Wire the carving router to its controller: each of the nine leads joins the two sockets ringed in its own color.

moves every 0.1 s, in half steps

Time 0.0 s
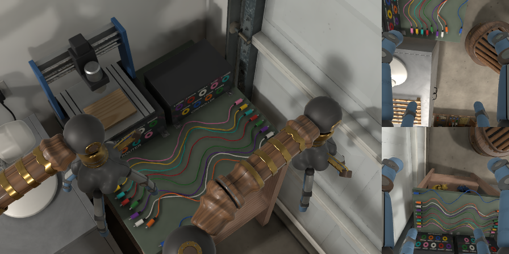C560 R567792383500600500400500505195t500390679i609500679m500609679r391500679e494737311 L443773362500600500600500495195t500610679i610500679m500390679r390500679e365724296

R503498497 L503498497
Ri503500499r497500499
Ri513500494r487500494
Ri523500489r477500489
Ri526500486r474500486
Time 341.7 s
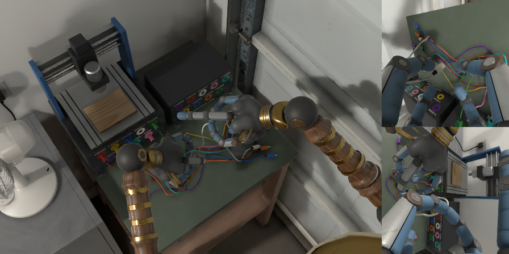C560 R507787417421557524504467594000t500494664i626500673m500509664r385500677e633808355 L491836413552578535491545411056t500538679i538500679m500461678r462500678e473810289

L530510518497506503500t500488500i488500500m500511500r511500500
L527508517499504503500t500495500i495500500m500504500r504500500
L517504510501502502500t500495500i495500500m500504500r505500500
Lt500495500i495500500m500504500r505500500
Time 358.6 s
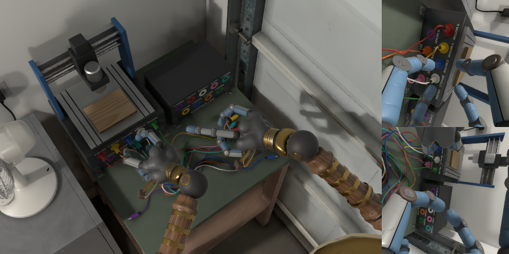C560 R513804423424546547512439578011t500484662i638500664m500515662r361500664e643815335 L450834420436546562424450459062t500541679i540500679m500460679r460500679e464815277

Rt500498501i511500491r490500492e456530474
Re453530473
Rr497500497e451530473
Ri501500499e451528473
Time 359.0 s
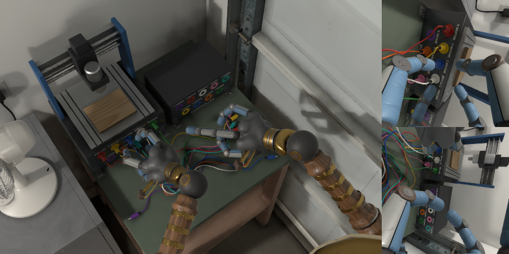C560 R513804423424545547512439578014t500483663i646500658m500516663r355500658e633822328 L449834420436546562424450459062t500541679i540500679m500460679r460500679e464815277

Re449524474
Re448522477
Re454518481
hold
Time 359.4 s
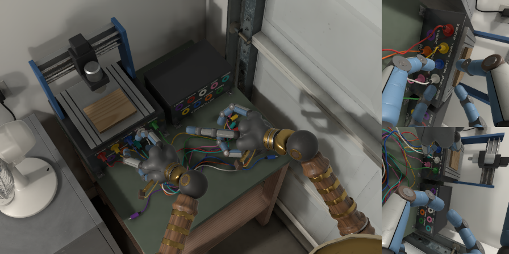C560 R513804423424546547512439579014t500483663i646500658m500517663r354500658e623827323 L449834420436546562424450459062t500541679i540500679m500460679r460500679e464815277

hold
hold
L484486488496494480500
R497504493498500496500 L466474478491486460500
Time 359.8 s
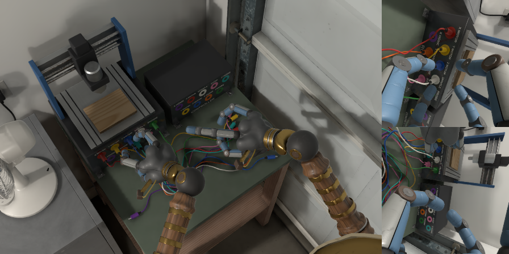C560 R513804423425546547512439579014t500483663i646500658m500517663r354500657e622827322 L447832418439553559421457457062t500541679i540500679m500460679r460500679e464814277

R483532481494494481500 L458468475492482453500
R467562471489488465500 L461470476490482452500
R461576465484484459500 L461470476490482452500
R461578465483484457500 L461468476491482454500
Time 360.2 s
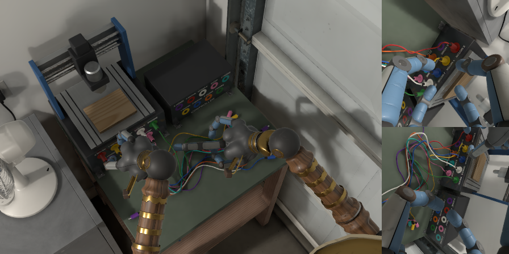C560 R506819417435568535490447584014t500483663i646500658m500517663r354500657e624823334 L439827413455576547416483448062t500541679i540500679m500460679r460500679e459810282

R462576464485486456500e489454603 L463470475490482452500
R462574464485486456500 L460470474490482452500
R463572466485484456500 L460472474490484452500
R466572467482482455500 L463474475491484456500
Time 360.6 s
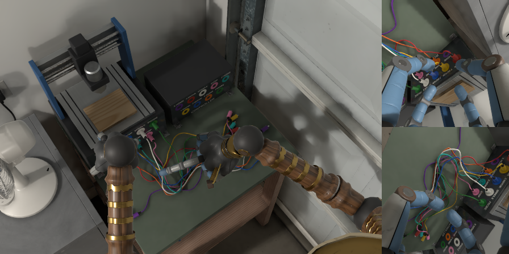C560 R499836410458589520465464587014t500483663i646500658m500517663r354500657e619813355 L432822408480591537422508438062t500541679i540500679m500460679r460500679e453803287

R467568471482484453500 L478482484494490472500
R470562476483484451500e413438591
R472560477483482451500e402436580
R476552480484484454500
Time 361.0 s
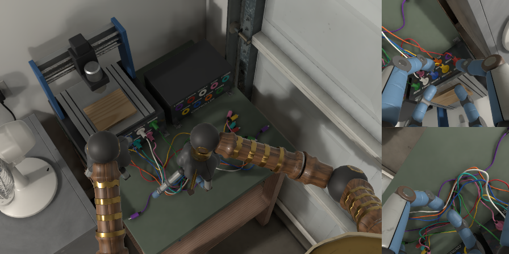C560 R493851404492600503446493584014t500483663i646500658m500517663r354500657e601801373 L430821407486593534425513435062t500541679i540500679m500460679r460500679e451800289

R485530487490490472500
R495508493
R503498497
hold
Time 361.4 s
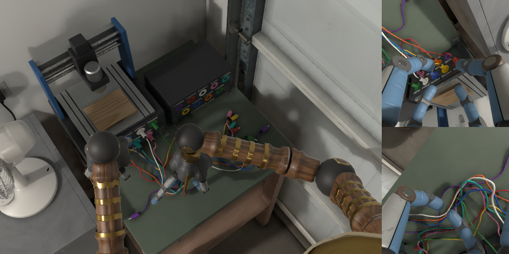C560 R492854403500600500443500582014t500483663i646500658m500517663r354500657e593797377 L430821406486593534425513435062t500541679i540500679m500460679r460500679e451801288

hold
hold
R500500500 L497500499
R503500501
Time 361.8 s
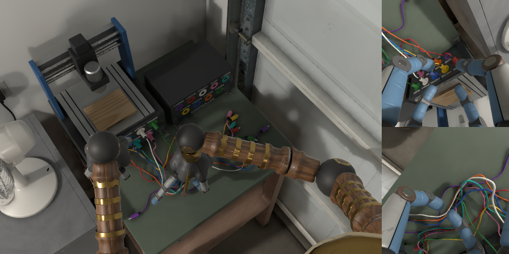C560 R493854403500600500444500583014t500483663i646500658m500517663r354500657e593797377 L430821407486593534425513435062t500541679i540500679m500460679r460500679e451800289

L501498497
hold
L501498497
hold
R498512496500504500500
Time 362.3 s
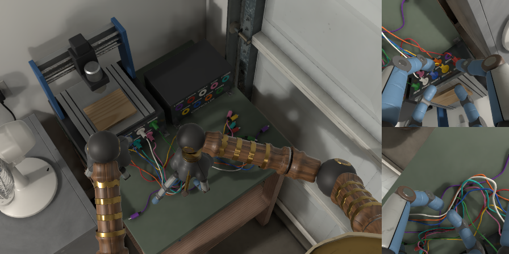C560 R493854404500600500444500583014t500483663i646500658m500517663r354500657e593797377 L430821407486593534425513435062t500541679i540500679m500460679r460500679e451800289

R495536493500512500500
R492552492500518500500
R492556492500518500500
R495550493502516499500e490514487
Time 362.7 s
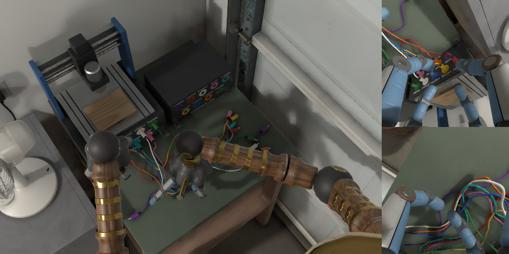C560 R492864403500600500453501588014t500483663i646500658m500517663r354500657e591802373 L430821407486593534425513435062t500541679i540500679m500460679r460500679e451800289

R495544493503512501500e492510491
R496536495501508502500
R498530496
R501518497
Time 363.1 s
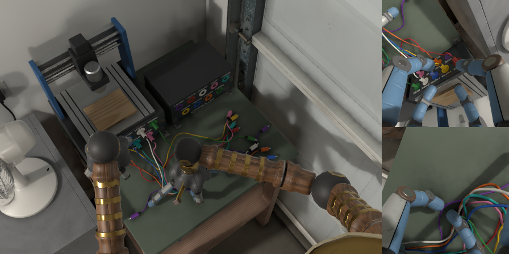C560 R491873402500600500459500591014t500483663i646500658m500517663r354500657e590804370 L430821407486593534425513435062t500541679i540500679m500460679r460500679e451800289

R501508497
hold
hold
Rt500505500m500496501
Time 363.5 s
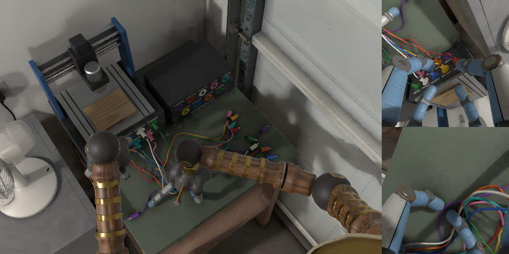C560 R491874403499600501459499591013t500484663i646500658m500516662r354500657e590804370 L430821407486593534425513435062t500541679i540500679m500460679r460500679e451800289

hold
Rt500505500m500499500
Rt500505500m500502500
Rt500505500
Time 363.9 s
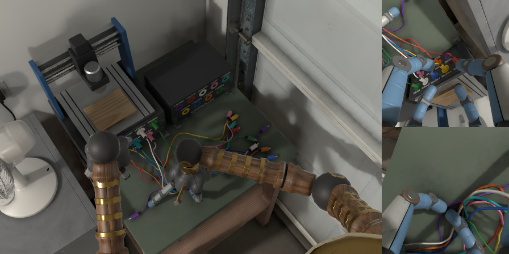C560 R491874403499600501459499591004t500491662i646500658m500515662r354500657e590804370 L430821407486593534425513435062t500541679i540500679m500460679r460500679e451800289

Rt500504501
Rt500504501
Rt500504501
Rt500501500
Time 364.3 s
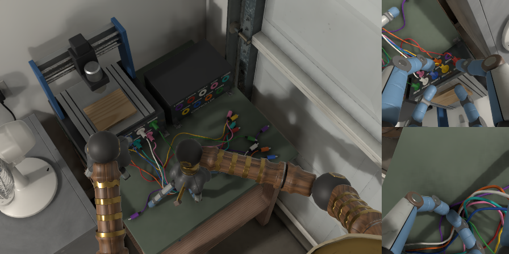C560 R491874402499600501459499591000t500497663i646500658m500516662r354500657e590804370 L430821407486593534425513435062t500541679i540500679m500460679r460500679e451800289

Rt500501498i498500502m500495498r502500502
Rt500504495i493500506m500491494r507500506
Rt500506494i493500506m500488492r508500506
Ri492500506r508500506
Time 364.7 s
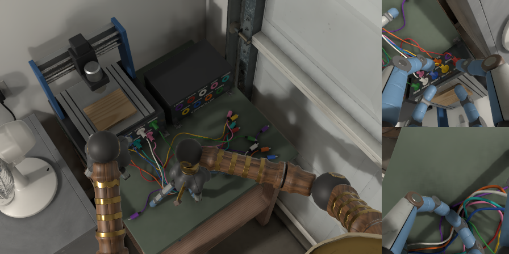C560 R490874403500600501459499591000t500497661i640500663m500513661r360500663e590804370 L430821407486593534425513435062t500541679i540500679m500460679r460500679e451800289

Ri492500506m500490494r508500506
Ri492500506r508500506
R503490497i492500506
R502468499i492500506r508500506
R503444503498502501500i492500505r508500505
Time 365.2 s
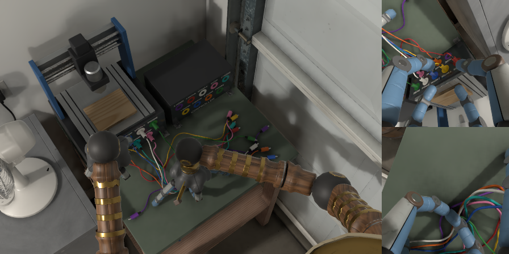C560 R491871403500600500459500591000t500496661i632500669m500513661r368500668e591804371 L430821407486593534425513435062t500541679i540500679m500460679r460500679e451801289

R506426508499504503500i493500504r508500505e503478523
R509416516497506508500t500506495i494500503r508500505e510476524
R511410526495510513500i494500503r509500505e517480519
R515410533493514518500i494500503r506500503e524488514
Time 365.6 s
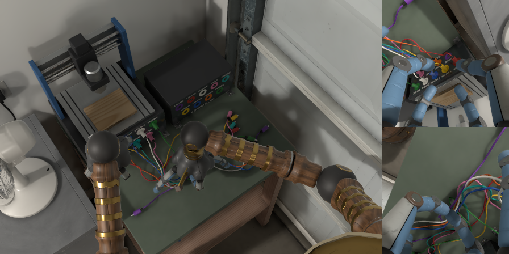C560 R492854406494600498464499593000t500496662i624500673m500513661r377500674e594800374 L430821407486593534425513435062t500541679i540500679m500460679r460500679e451800289

R518412540491518524500i494500503e530494509
R522414545488522527500i495500502r503500501e532496503
R523416547489522529500i496500502r503500501e530498500
R520422541490520526500i497500501r503500501e525500498
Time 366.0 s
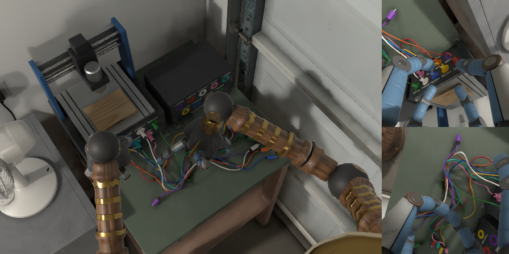C560 R496835416473596494479501598000t500497661i617500676m500513661r383500676e602800374 L430821407486593534425513435062t500541679i540500679m500460679r460500679e451800289

R517432534491518524500e519500498
R511444526492516521500e514500498
R506458515494514516500e509502496
R504466505495510513500e505504496
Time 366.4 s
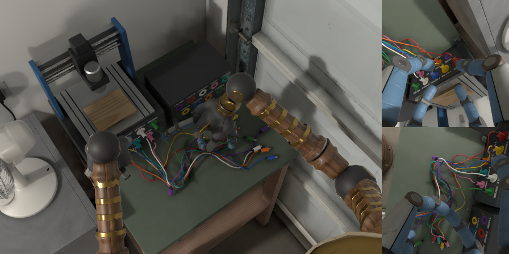C560 R498822422458590492491504599000t500496662i615500677m500513661r384500677e606801373 L430821407486593534425513435062t500541679i540500679m500460679r460500679e451800289

R502472499496508511500e505504496
R502476499498506510500
R501476497498506510500
R500476496497506508500 L513502499502492490500
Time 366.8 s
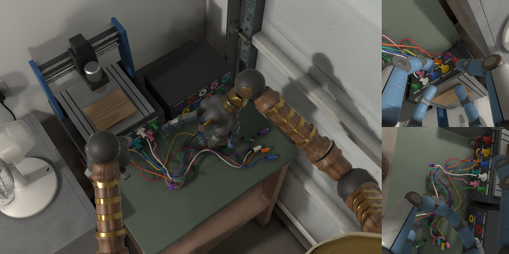C560 R499816423450586492496506600000t500496662i615500677m500513661r384500677e608802371 L430821407486593534425513435062t500541679i540500679m500460679r460500679e451800289

R500476496497506508500 L537510499504478470500
R501472497497506508500 L554516498507470456500
R501464497499506507500 L558516498508468453500
R498456496498504505500 L558516498508468453500
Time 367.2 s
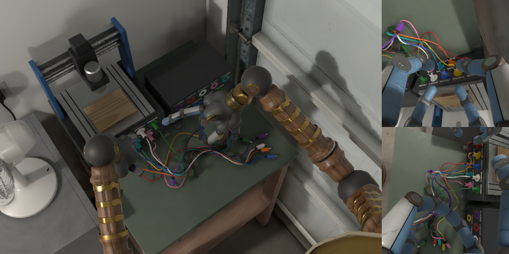C560 R499810423445583493500508600000t500496662i615500677m500513661r384500677e608803371 L441824407505593537446534423062t500541679i540500679m500460679r460500679e456804288

R498448496 L558516498509468452500
R499442498e498472529 L556518499509468452500
R498438496501500502500e498468531 L558518498508468453500
R501448497 L558518498507468451500
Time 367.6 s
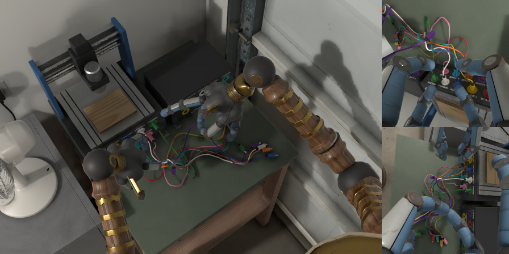C560 R498798423444582493501509600000t500496662i615500677m500513661r384500677e608798376 L455828408527584547483552416062t500541679i540500679m500460679r460500679e464811284

R501474497 L558518498509468452500
L558518498509468452500
R498498496 L558518498509468452500
L547514497508474464500
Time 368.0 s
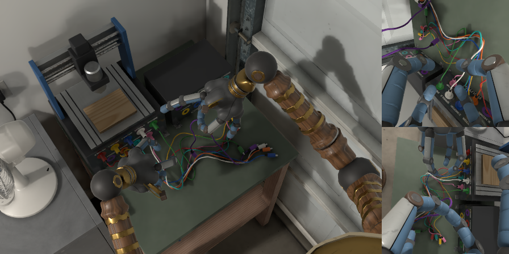C560 R499795423444582493501509600000t500496662i615500677m500513661r384500677e608796377 L468831409542568560524555420062t500541679i540500679m500460679r460500679e473819274

L523506497504488483500
L503500497
hold
hold
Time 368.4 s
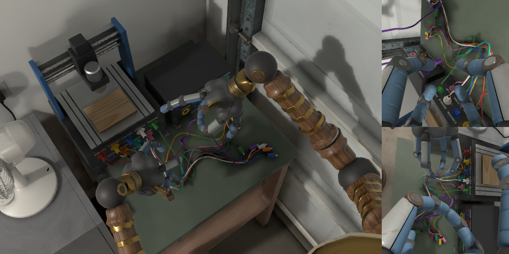C560 R498795423444582493501509600000t500496662i615500677m500513661r384500677e608796377 L471833409543564563532554422062t500541679i540500679m500460679r460500679e476821272

R500498496
hold
R501496493 L503494497
hold
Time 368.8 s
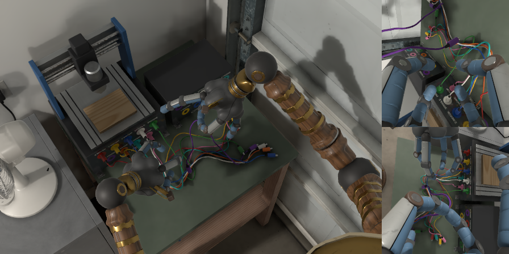C560 R499795423443582493501509600000t500496662i615500677m500513661r384500677e608796377 L471832409544564563532554422062t500541679i540500679m500460679r460500679e476821272

hold
hold
hold
hold
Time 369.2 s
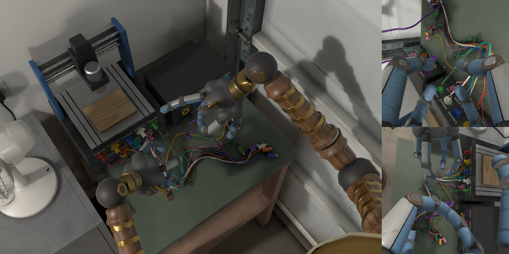C560 R499795423444582493501509600000t500496662i615500677m500513661r384500677e608796377 L472832409544564563532554422062t500541679i540500679m500460679r460500679e476821272

hold
hold
hold
hold
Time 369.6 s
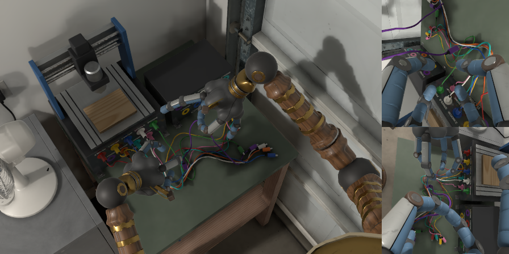C560 R499795423444582493501509600000t500496662i615500677m500513661r384500677e608796377 L472832409544564563532554422062t500541679i540500679m500460679r460500679e476821272

hold
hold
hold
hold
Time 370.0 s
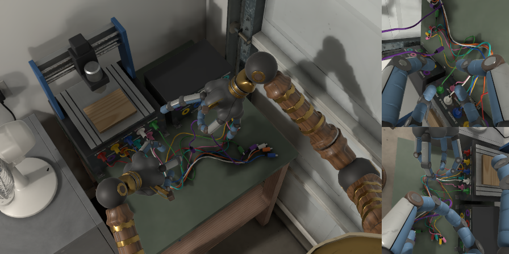C560 R499795423444582493501509600000t500496662i615500677m500513661r384500677e608796377 L472832409544564563532554422062t500541679i540500679m500460679r460500679e476821272

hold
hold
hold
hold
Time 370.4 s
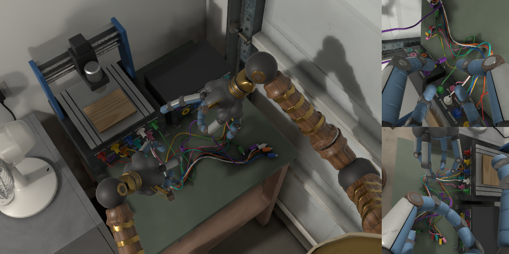C560 R499795423444582493501509600000t500496662i615500677m500513661r384500677e608796377 L472832409544564563532554422062t500541679i540500679m500460679r460500679e476821272

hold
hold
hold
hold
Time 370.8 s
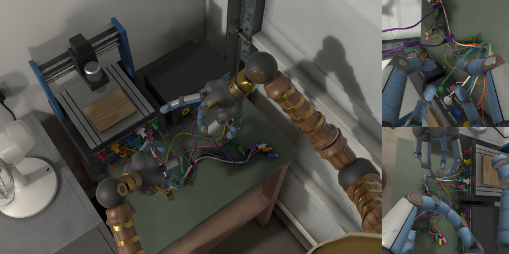C560 R499795423444582493501509600000t500496662i615500677m500513661r384500677e608796377 L472832409544564563532554422062t500541679i540500679m500460679r460500679e476821272

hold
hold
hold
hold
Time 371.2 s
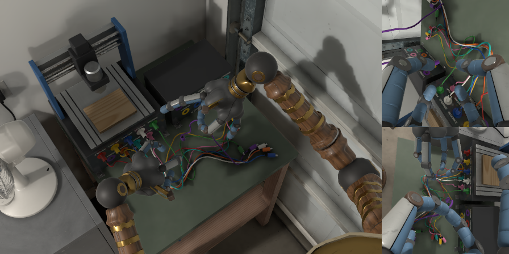C560 R499795423444582493501509600000t500496662i615500677m500513661r384500677e608796377 L472832409544564563532554422062t500541679i540500679m500460679r460500679e476821272

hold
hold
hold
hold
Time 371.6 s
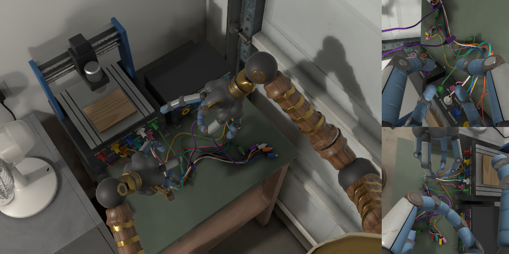C560 R499795423444582493501509600000t500496662i615500677m500513661r384500677e608796377 L472832409544564563532554422062t500541679i540500679m500460679r460500679e476821272

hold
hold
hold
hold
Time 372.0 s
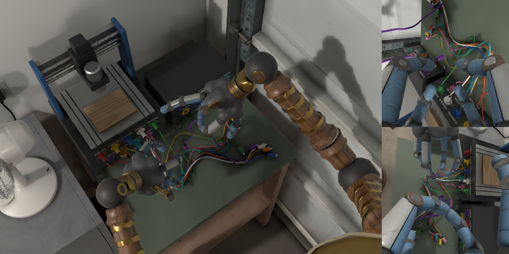C560 R499795423444582493501509600000t500496662i615500677m500513661r384500677e608796377 L472832409544564563532554422062t500541679i540500679m500460679r460500679e476821272

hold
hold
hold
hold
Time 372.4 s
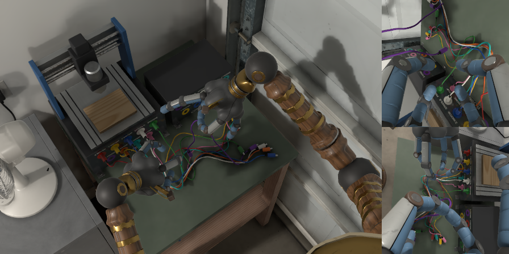C560 R499795423444582493501509600000t500496662i615500677m500513661r384500677e608796377 L472832409544564563532554422062t500541679i540500679m500460679r460500679e476821272

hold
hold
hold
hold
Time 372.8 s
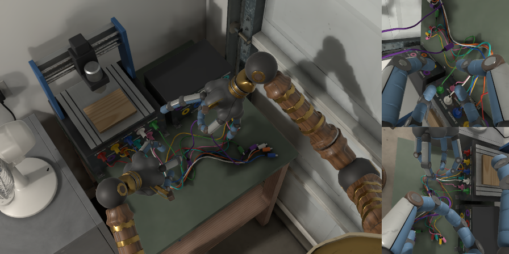C560 R499795423444582493501509600000t500496662i615500677m500513661r384500677e608796377 L472832409544564563532554422062t500541679i540500679m500460679r460500679e476821272

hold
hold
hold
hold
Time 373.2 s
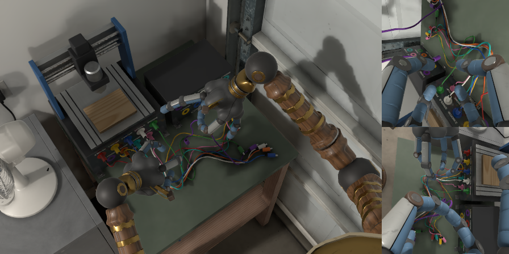C560 R499795423444582493501509600000t500496662i615500677m500513661r384500677e608796377 L472832409544564563532554422062t500541679i540500679m500460679r460500679e476821272

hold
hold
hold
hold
